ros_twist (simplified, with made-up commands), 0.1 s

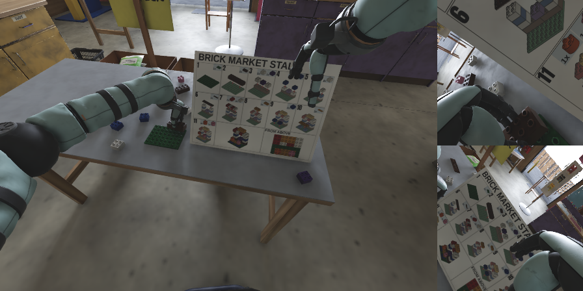R 507 -200 1078, 0 0 -100, 100 0 0, 81, tips 13 -10 103, 18 89 104, 3 90 105. L 693 103 825, -12 14 -98, -94 30 16, 26, tips 10 -19 104, 18 -57 105, 3 -57 105. Base. Camera 201 -7 1272, 64 -6 -77, -7 -100 2

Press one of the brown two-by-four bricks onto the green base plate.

right_twist: {linear: {x: 0.000, y: 0.000, z: 0.000}, angular: {x: 0.00, y: 0.00, z: 0.00}}
right_gripper: {position: 0.081}
right_thumb: {thumb_x: 0.000, thumb_y: 0.000, thumb_z: 0.000}
right_index: {index_x: 0.000, index_y: 0.000, index_z: 0.000}
right_middle: {middle_x: 0.000, middle_y: 0.000, middle_z: 0.000}
left_twist: {linear: {x: -0.002, y: 0.006, z: -0.004}, angular: {x: 0.00, y: 0.00, z: 0.00}}
left_gripper: {position: 0.011}
left_thumb: {thumb_x: 0.000, thumb_y: 0.000, thumb_z: 0.000}
left_index: {index_x: 0.000, index_y: 0.000, index_z: 0.000}
left_middle: {middle_x: 0.000, middle_y: 0.000, middle_z: 0.000}
cmd_vel: {linear: {x: 0.000, y: 0.000}, angular: {z: 0.00}}
